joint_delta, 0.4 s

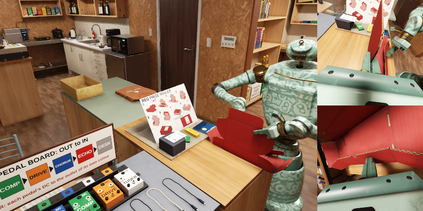R joints 67 44 -77 121 77 -70 93, 455 -69 53, 28 49 -83, 9 -87 -49, 0. L joints 64 28 -37 84 123 -89 -21, 581 72 204, 9 -86 -51, -99 -10 0, 3. Torso joints 288. Base. Camera 1557 581 814, -53 -74 -42, -81 59 -2

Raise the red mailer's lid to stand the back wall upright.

R515598503589581477488501 L494498499495500500494497 B500500500
